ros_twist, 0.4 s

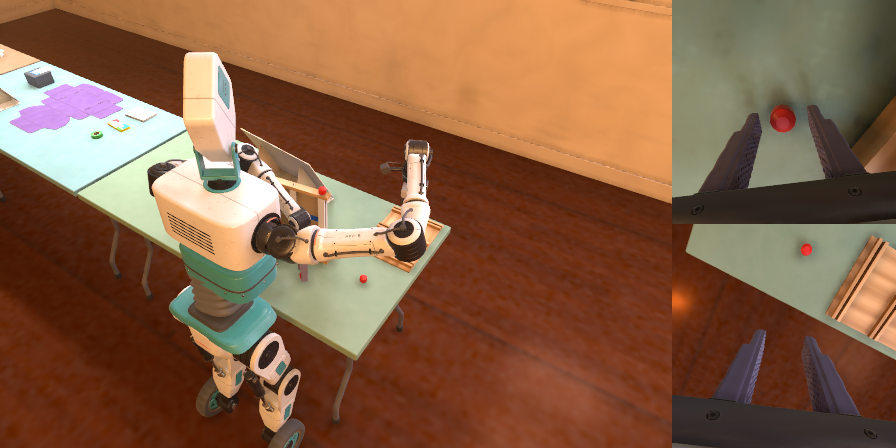R 430 -401 363, 0 0 -100, 94 33 0, 42. L 308 -67 29, 0 0 -100, 66 75 0, 52. Base. Camera -609 -839 1334, 62 42 -66, 57 -82 1

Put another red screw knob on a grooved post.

right_twist: {linear: {x: 0.000, y: 0.000, z: 0.000}, angular: {x: 0.00, y: 0.00, z: 0.00}}
right_gripper: {position: 0.042}
left_twist: {linear: {x: 0.000, y: 0.000, z: -0.028}, angular: {x: 0.00, y: 0.00, z: 0.00}}
left_gripper: {position: 0.012}
cmd_vel: {linear: {x: 0.000, y: 0.000}, angular: {z: 0.000}}
